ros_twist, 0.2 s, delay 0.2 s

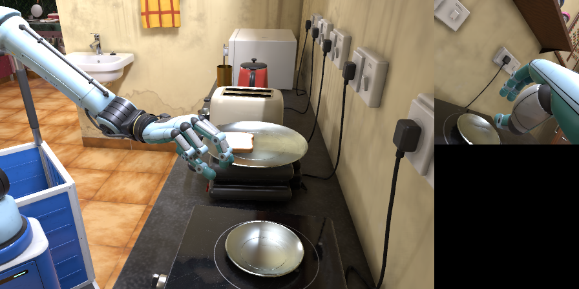R 805 415 1018, 72 26 -65, 61 22 76, 35, tips 17 29 148, 28 82 149, 7 82 149, -12 47 79, -25 47 71. Camera 1283 49 1362, -71 55 -44, 61 79 0

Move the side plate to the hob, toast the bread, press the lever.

twist: {linear: {x: -0.132, y: 0.168, z: -0.003}, angular: {x: -0.06, y: 0.09, z: -0.08}}
gripper: {position: 0.035}
thumb: {thumb_x: 0.000, thumb_y: 0.000, thumb_z: 0.000}
index: {index_x: 0.000, index_y: 0.000, index_z: 0.000}
middle: {middle_x: 0.000, middle_y: 0.000, middle_z: 0.000}
ring: {ring_x: 0.000, ring_y: 0.000, ring_z: 0.000}
little: {little_x: 0.000, little_y: 0.000, little_z: 0.000}
